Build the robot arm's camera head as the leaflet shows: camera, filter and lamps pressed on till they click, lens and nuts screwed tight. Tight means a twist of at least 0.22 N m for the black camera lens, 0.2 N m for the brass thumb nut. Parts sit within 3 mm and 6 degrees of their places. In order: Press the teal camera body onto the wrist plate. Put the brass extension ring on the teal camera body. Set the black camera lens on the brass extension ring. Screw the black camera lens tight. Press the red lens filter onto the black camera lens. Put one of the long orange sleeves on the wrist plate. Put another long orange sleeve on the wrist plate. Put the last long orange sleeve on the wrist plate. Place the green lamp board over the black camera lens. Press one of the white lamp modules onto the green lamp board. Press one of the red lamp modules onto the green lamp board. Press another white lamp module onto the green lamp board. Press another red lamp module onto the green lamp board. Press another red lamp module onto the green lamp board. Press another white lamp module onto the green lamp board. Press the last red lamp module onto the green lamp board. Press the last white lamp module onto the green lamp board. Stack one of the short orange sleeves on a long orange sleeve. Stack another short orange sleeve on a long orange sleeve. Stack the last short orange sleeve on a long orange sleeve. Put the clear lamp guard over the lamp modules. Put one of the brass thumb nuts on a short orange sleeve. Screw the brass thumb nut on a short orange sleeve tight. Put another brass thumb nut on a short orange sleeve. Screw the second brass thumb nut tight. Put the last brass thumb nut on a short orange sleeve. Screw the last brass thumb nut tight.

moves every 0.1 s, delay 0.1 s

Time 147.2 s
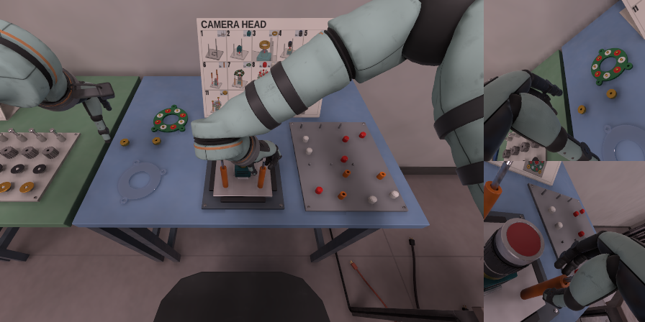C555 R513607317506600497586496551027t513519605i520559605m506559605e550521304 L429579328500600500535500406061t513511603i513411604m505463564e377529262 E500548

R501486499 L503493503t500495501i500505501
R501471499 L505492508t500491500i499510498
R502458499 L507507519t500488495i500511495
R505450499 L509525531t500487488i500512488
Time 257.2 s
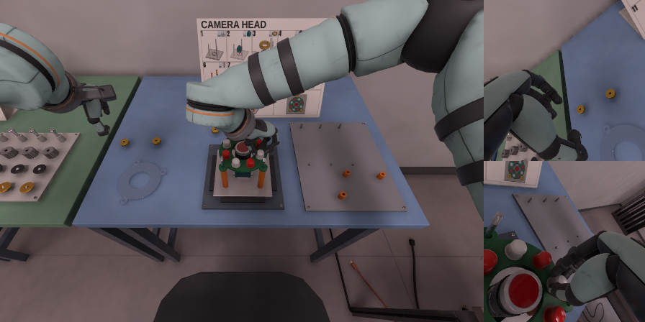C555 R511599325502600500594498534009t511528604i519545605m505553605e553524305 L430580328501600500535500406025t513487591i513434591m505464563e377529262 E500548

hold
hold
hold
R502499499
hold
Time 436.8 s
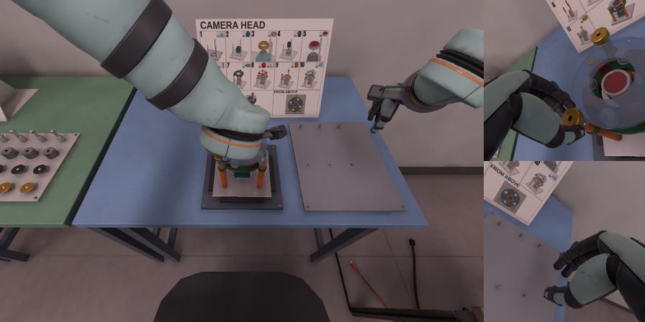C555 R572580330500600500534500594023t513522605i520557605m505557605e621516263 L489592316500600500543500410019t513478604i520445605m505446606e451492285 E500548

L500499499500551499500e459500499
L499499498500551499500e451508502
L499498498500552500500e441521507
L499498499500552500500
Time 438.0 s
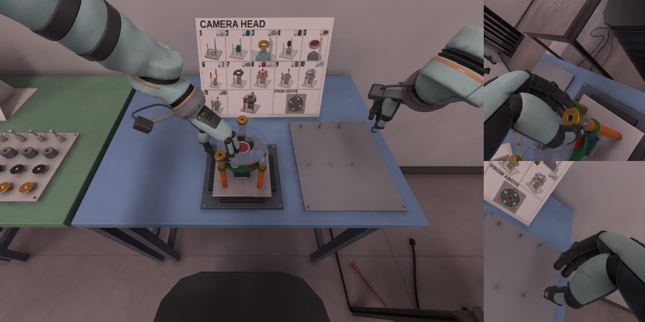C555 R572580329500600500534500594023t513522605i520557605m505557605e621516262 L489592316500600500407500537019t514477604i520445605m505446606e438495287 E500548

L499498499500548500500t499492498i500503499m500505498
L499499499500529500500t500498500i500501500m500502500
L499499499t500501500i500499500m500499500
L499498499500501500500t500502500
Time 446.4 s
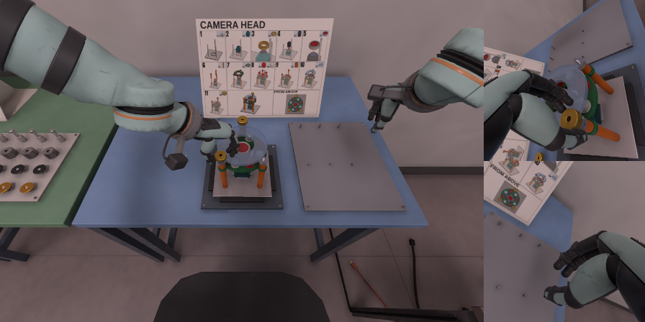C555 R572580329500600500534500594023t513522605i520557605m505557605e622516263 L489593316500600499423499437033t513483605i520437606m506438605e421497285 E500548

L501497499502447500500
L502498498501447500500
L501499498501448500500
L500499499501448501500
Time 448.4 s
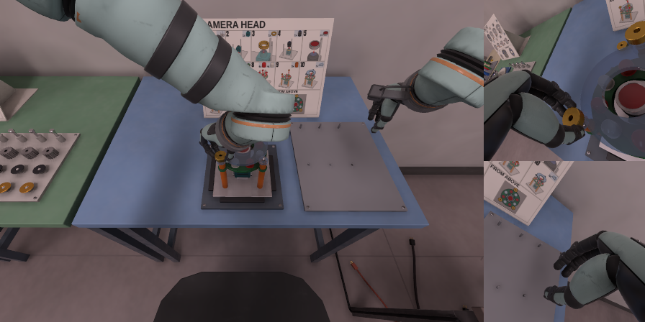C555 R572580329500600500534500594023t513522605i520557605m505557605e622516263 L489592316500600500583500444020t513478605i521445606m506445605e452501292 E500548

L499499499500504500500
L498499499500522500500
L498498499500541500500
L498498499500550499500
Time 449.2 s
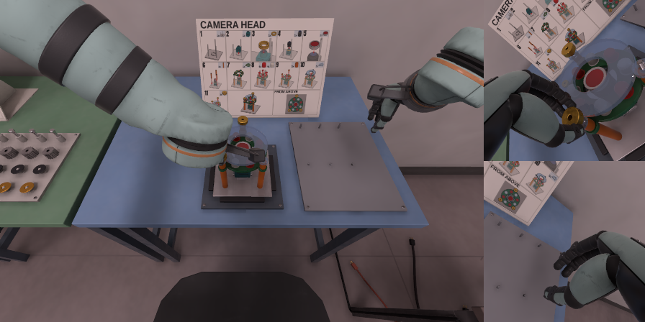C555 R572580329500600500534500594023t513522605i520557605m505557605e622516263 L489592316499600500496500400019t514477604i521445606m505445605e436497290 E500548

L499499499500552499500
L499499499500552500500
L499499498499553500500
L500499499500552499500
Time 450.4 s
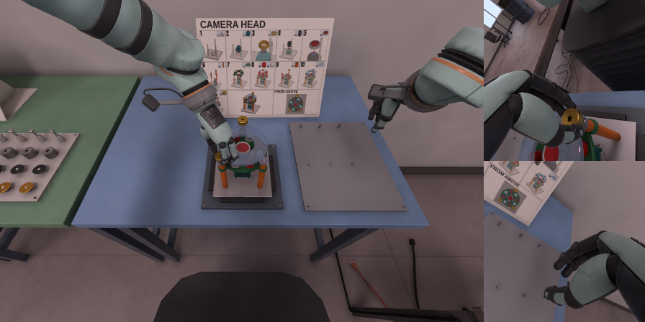C555 R572580329500600500534500594023t513522605i520557605m505557605e622516263 L489592316500600500435500576019t512477605i520446606m505445605e442499291 E500548

L499499499500510500500t500501500i500499500m500499500
L499499499t500502500i500499500m500499500
Lt500502500i500498500m500498500
Lt500502500i500497500m500498500
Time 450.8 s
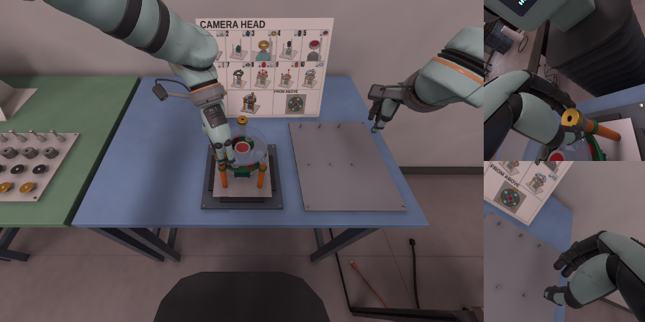C555 R572580329500600500534500594023t513522605i520557605m505557605e622516263 L489592316500600500449500586022t513479605i520444606m505443605e445502293 E500548

Lt500505500i500493500m500494500
Li500493499m500494500
Li500496499m500496500
hold
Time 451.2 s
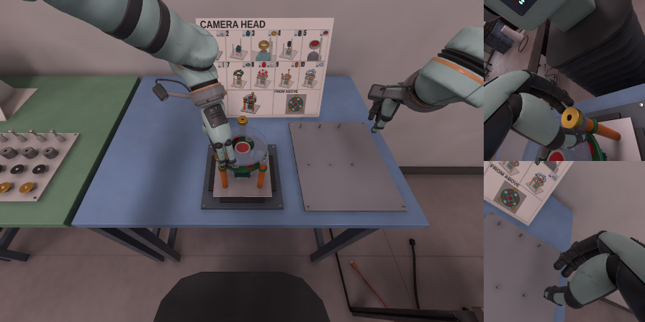C555 R572580329500600500534500594023t513522605i520557605m505557605e622516263 L489592316500600500449500586033t513483605i520438606m505438605e445502293 E500548

hold
hold
L499499499500478500500e494493495
L500499499500456500500
L499498498500448500500
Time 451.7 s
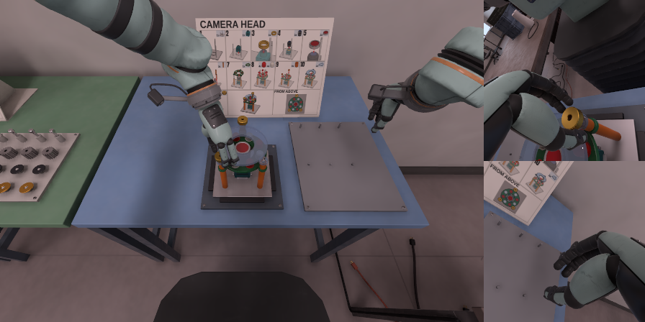C555 R572580329500600500534500594023t513522605i520557605m505557605e621516262 L489593316500600500431500572034t513484605i520438605m505437605e444501292 E500548

L498498498500448500500
L498498499501448500500
L499498499501447499500
L499499499500448499500
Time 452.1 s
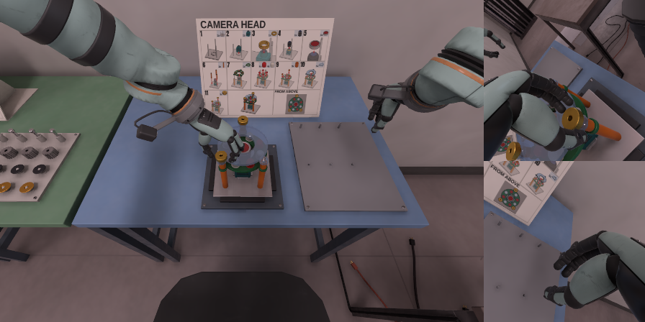C555 R572580329500600500534500594023t513522605i520557605m505557605e622516263 L489592316500600500400500501034t513484605i520438605m505437605e436493286 E500548

L499499499500448500500
L498499499500448501500e463523509
L497498499500448501500
L499497499501448500500e512507511
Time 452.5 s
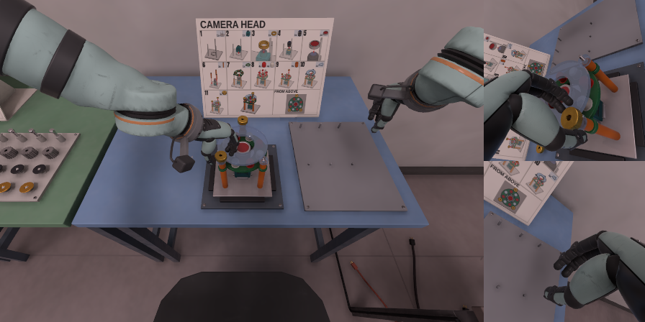C555 R572580329500600500534500594023t513522605i520557605m505557605e622516263 L489593316499600499429498429034t513484605i520438605m505437605e421497285 E500548

L501497498502448500500
L502498498501448500500
L501499499501448500500
L500499499501448500500
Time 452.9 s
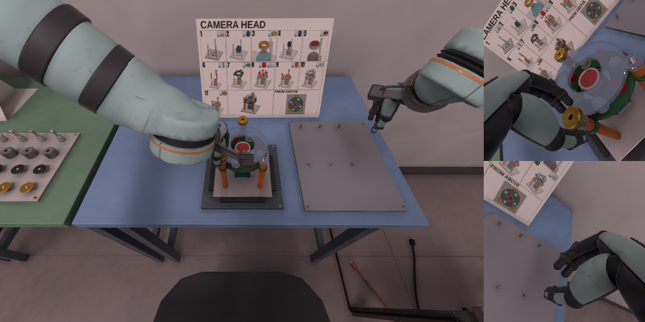C555 R572580329500600500534500594023t513522605i520557605m505557605e622516263 L489592316500600499501499400034t513484605i520438605m505437605e431498289 E500548

L500498499501448501500
L500498499500447501500
L500499499500451500500
L500499498500470500500
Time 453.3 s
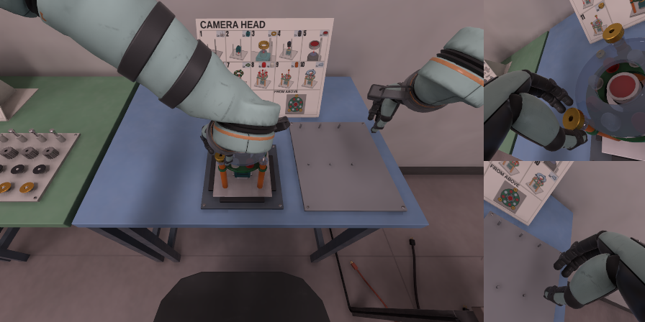C555 R572580329500600500534500594023t513522605i520557605m505557605e621516263 L489592316500600499572499431034t513484605i520438605m505437605e448500292 E500548

hold
hold
Lt500495500i500502500m500503500
Lt500493500i500504500m500505500
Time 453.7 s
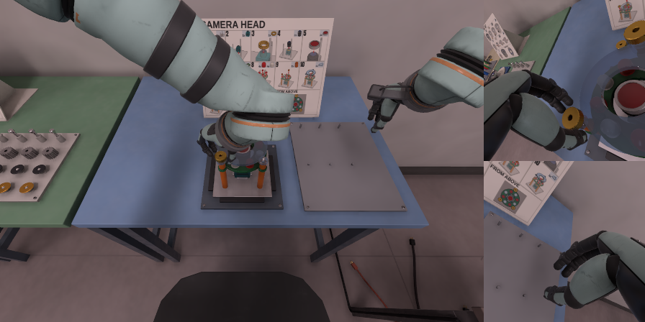C555 R572580329500600500534500594023t513522605i520557605m505557605e621516263 L489592316500600499583499444034t513484605i520438605m505437605e452502293 E500548

Li500504500
Lt500494500i500504500m500505500
Lt500499500i500504500m500505500
Li500504500m500505500
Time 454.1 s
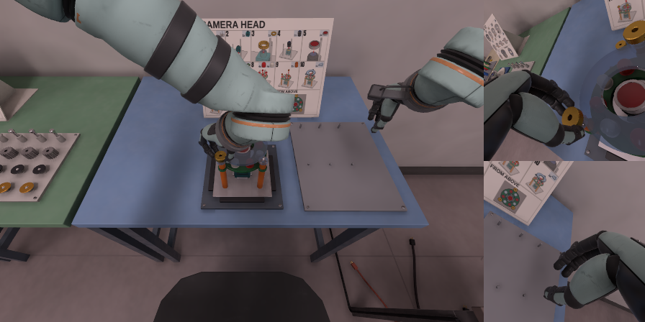C555 R572580329500600500534500594023t513522605i520557605m505557605e621516263 L489592316500600499583499444022t512478605i520442605m505443605e452502293 E500548

Li500505500m501500500
Lt500496499i500501500m500501499
Lt501491498i500501500m500503499
Lt501489497i499501499
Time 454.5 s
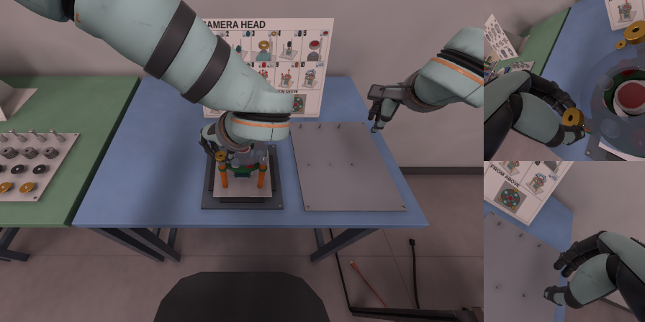C555 R572580329500600500534500594023t513522605i520557605m505557605e622516263 L489592316500600499583499444021t513478605i520444606m505444605e452502293 E500548

L499499499501503500500i499503499m500504499
L499499500501522500500m500505498
L498499500500542500500t500492498i500504499
L498499499500550500500t500491498
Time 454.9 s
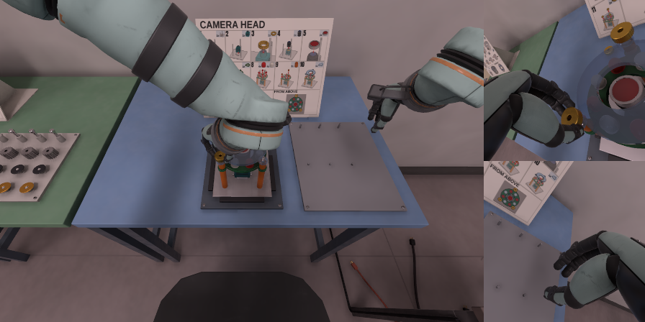C555 R572580329500600500534500594023t513522605i520557605m505557605e621516263 L489593316500600500567500426020t513477604i520444605m505444605e450501292 E500548

L499498499500551500500t500489498
L499499500500552500500t500488497i499504499m500505498
L499499500500552499500m500506498
L499498499499552499500t500487497e453505494
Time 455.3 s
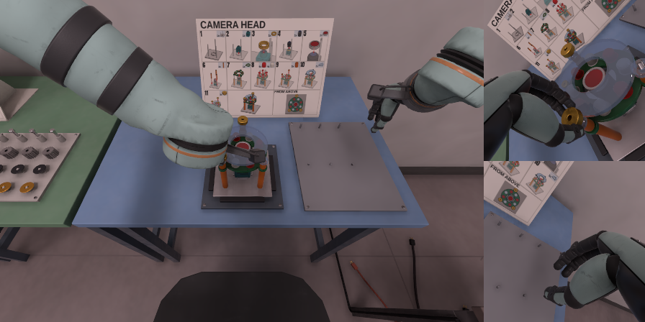C555 R572580330500600500534500594023t513522605i520557605m505557605e622516263 L489593316499600500495500400020t513477605i520445605m505445605e436498290 E500548

L499499499500552500500
L499499499500552500500t500488497
L499500499499552499500e500488489
L500499500500552498500
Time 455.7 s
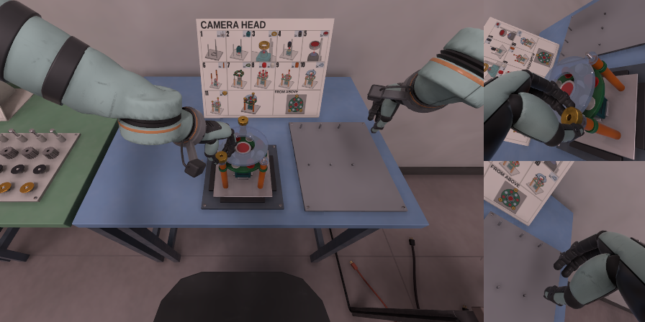C555 R572580329500600500534500594023t513522605i520557605m505557605e622516263 L489593316499600500425499434019t513476605i520444605m505444605e420499286 E500548

L501498501501552499500
L501498500500552500500e539496505
L500499500499552501500
L499499500499552501500m500504498
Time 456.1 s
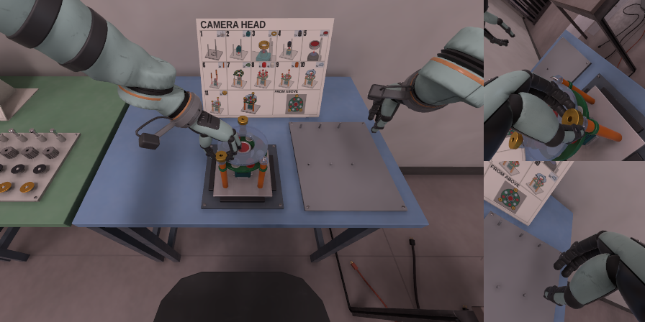C555 R572580329500600500534500594023t513522605i520557605m505557605e622516263 L489592316500600501400500507020t513478605i519446605m505445605e434492284 E500548

L499499500500552500500i500503499
L500499500500552500500
L500499499500548500500t500491497i500503499m500504499
L500499499500530500500t500497500i500501500m500502500
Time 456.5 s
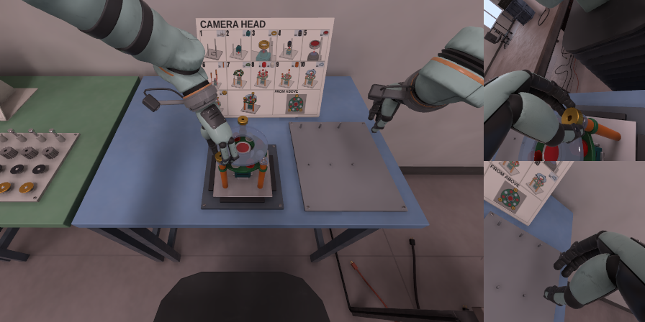C555 R572580329500600500534500594023t513522605i520557605m505557605e622516262 L489592316500600500435500576020t513477605i520445605m505444605e443499291 E500548

Lt500501500i499500500m500499500
Lt500502500i499499500
L499499499500500500500t500502500i500498500m500498500
Lt500502500i500497500m500497500
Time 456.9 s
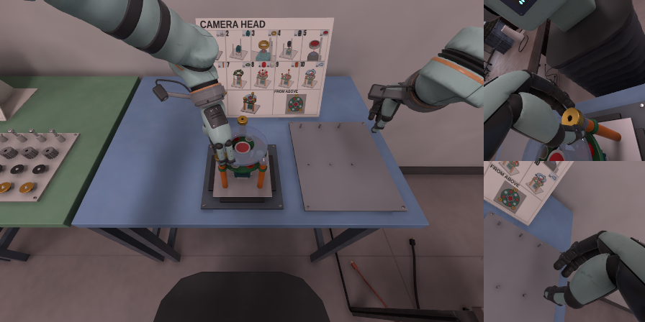C555 R572580329500600500534500594023t513522605i520557605m505557605e622516263 L489592316500600500449500586023t514479605i519444605m505443605e446502293 E500548

Lt500506500i500494500m500494500
hold
Lt499503499i500497500
hold
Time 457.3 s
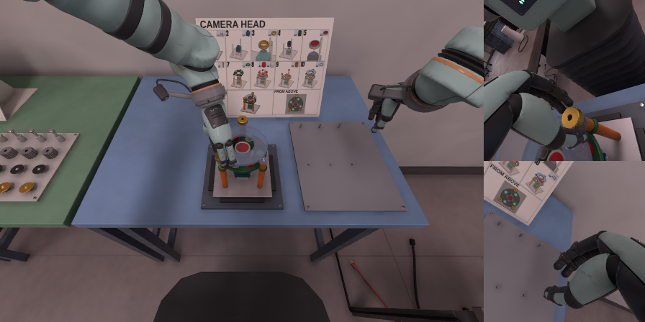C555 R572580329500600500534500594023t513522605i520557605m505557605e622516263 L489593316500600500449500586033t513484605i519438605m506438605e446502293 E500548

hold
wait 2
L499499499500478500500e493493495
L499499499500456500500
L499498498501449500500
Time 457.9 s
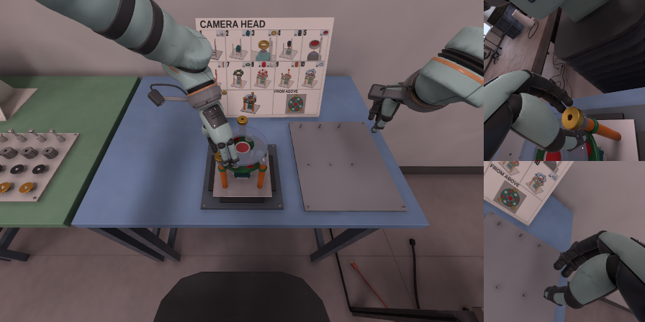C555 R572580329500600500534500594023t513522605i520557605m505557605e621516262 L489593316500600500431500572034t513484604i519438605m505437605e444501292 E500548

L499498498501448500500
L498498499500447500500
L499498500500447499500
L500498500501448499500
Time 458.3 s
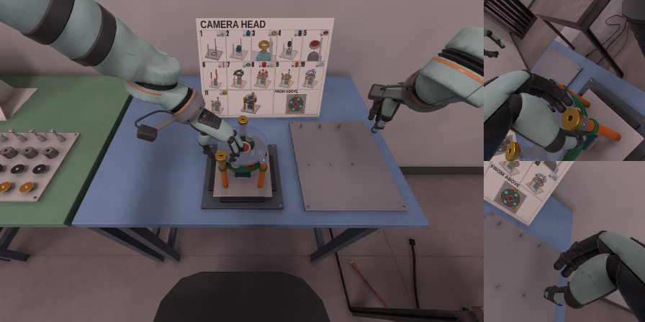C555 R572580329500600500534500594023t513522605i520557605m505557605e622516263 L489593316500600500400500501034t513484604i519438605m505437605e436493286 E500548

L499499499500448500500
L497499498500448501500
L497498498500448501500e483520512
L498497499501448500500
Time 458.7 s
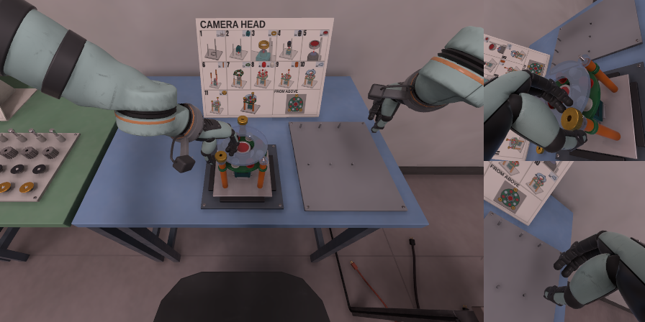C555 R572580329500600500534500594023t513522605i520557605m505557605e622516263 L489593316499600499429498429034t513484604i519438605m505437605e421497285 E500548

L501497499501448500500e534497509
L502498498501447500500
L501499498501447500500
L500499499501448501500
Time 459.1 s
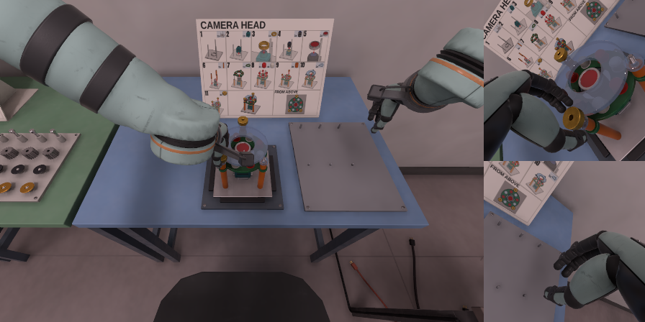C555 R572580329500600500534500594023t513522605i520557605m505557605e622516263 L489593316500600499501499400034t513484604i519438605m505437605e432498289 E500548

L500498499501448501500
L499498499501448501500
L499499499500451500500
L501499498500470500500
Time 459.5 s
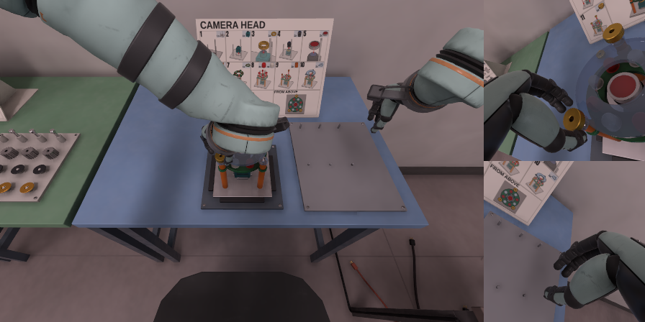C555 R572580330500600500534500594023t513522605i520557605m505557605e621516263 L489592316500600500572499430034t513484604i519438605m505437605e448500292 E500548

L500499498500490501500
hold
Lt500498500i501502500m500503500
Lt500496500i501504500m500505500
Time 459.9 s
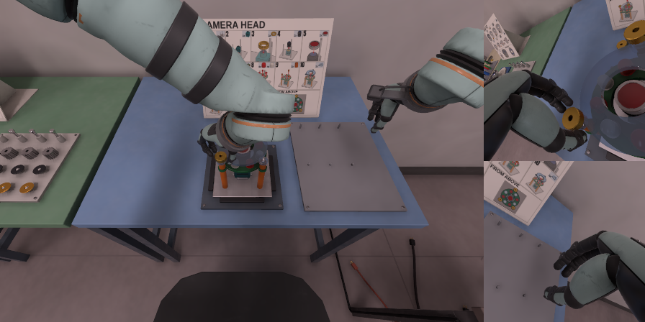C555 R572580329500600500534500594023t513522605i520557605m505557605e621516263 L489593316500600499583500444034t513484604i519438605m505437605e452502293 E500548

Lt500496500
Lt500496500i500504500m500505500
Lt500497500i500504500m500505500
Lt500497500i500504500m500505500
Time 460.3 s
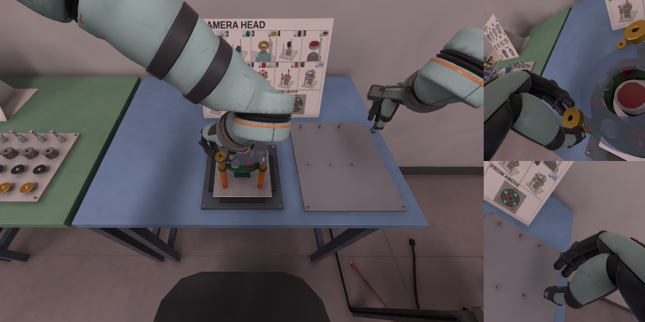C555 R572580329500600500534500594023t513522605i520557605m505557605e621516263 L489593316500600499583500444024t513480604i520443605m505443605e452502293 E500548

Lt500497500i500504500m500501500
Lt500499500i499500500m500501500
Lt500496499i499502499m500503499
Lt501491498i499504499m500505498
L499499499500503499500t501490498m500506498
L499499499500522499500t501490498i499506499m499506498
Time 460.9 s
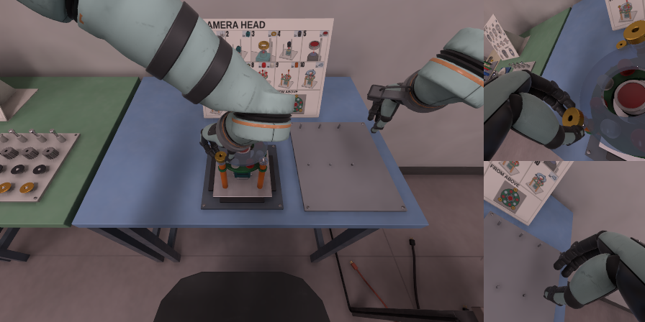C555 R572580329500600500534500594023t513522605i520557605m505557605e621516263 L489593316500600499582500443020t513478604i520445605m506445605e452502293 E500548

L499499499500542500500m499506498
L499498499500550500500
L499498499500552500500
L499499499500552499500
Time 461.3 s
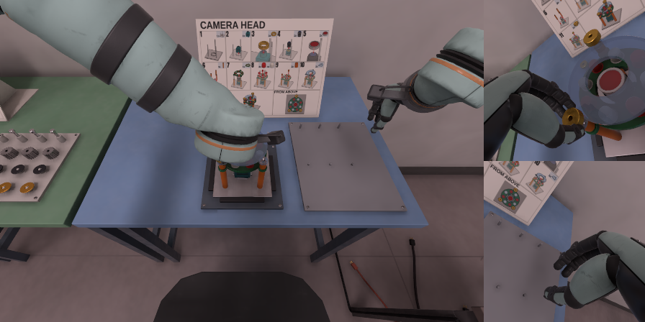C555 R572580330500600500534500594023t513522605i520557605m505557605e621516263 L489593316500600499534499406019t514477604i520445605m505446605e445498291 E500548

L499499499500551499500
L499499499500552500500t498490497
L499499499500552500500e460506493
L499499499500552499500
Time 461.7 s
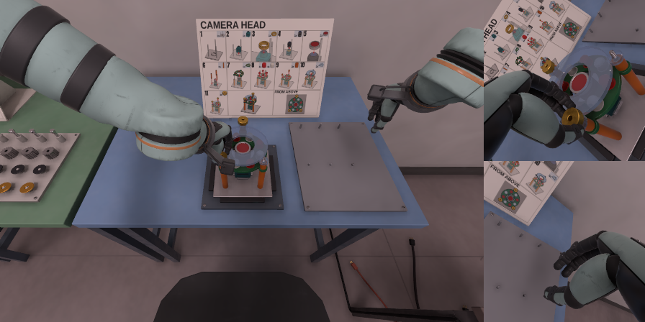C555 R572580329500600500534500594023t513522605i520557605m505557605e622516263 L489593316499600500456499410019t514477604i520445605m505446605e426499289 E500548

L499500499499551499500
L500499500499551499500
L501498501500551499500e553476493
L500497501501551499500
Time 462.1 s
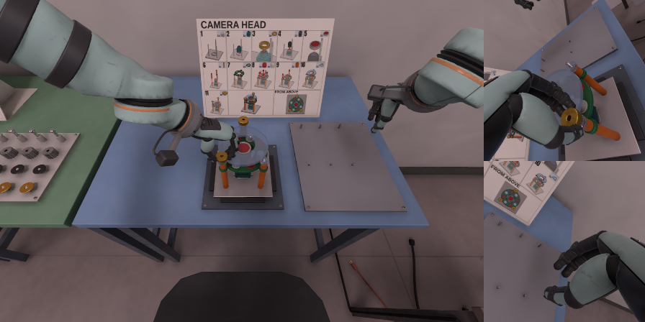C555 R572580329500600500534500594023t513522605i520557605m505557605e622516263 L490593316500600501405500468019t512478604i520446605m505446605e427493284 E500548

L498499500500552501500e523510513
L499499500499552501500
L499499500499551501500
L499499500500551500500
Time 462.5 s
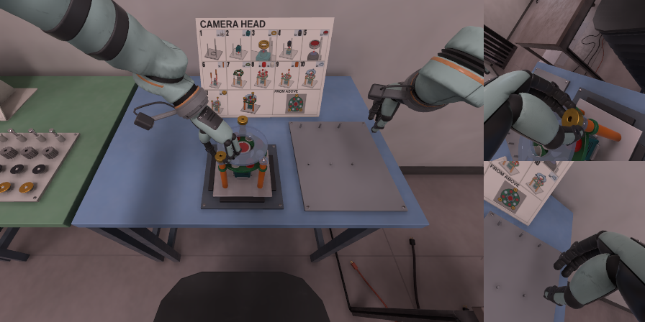C555 R572580329500600500534500594023t513522605i520557605m505557605e622516262 L489592315500600500411500546019t512478604i520446605m505446605e438495287 E500548

L500499500500548500500t500493499i500503499m501504499
L500499500500530500500t500498500i500501500m500502500
Lt500501500i500499500m500499500
Lt500501500
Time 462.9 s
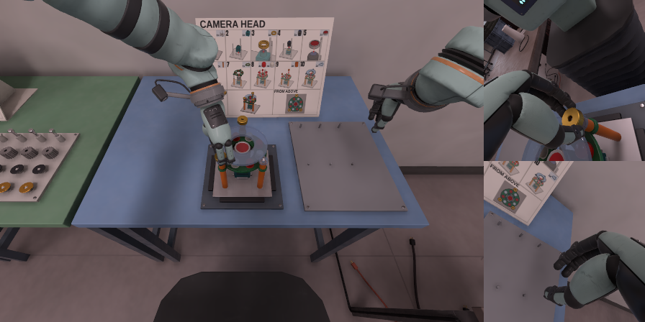C555 R572580329500600500534500594023t513522605i520557605m505557605e621516262 L489592316500600500449500586020t513478604i520445605m505445606e445502293 E500548

Lt499502500i500498500m500498500
Lt500502500i500498500m500497500
Lt500506500i500493500m500493500
Lt500504500
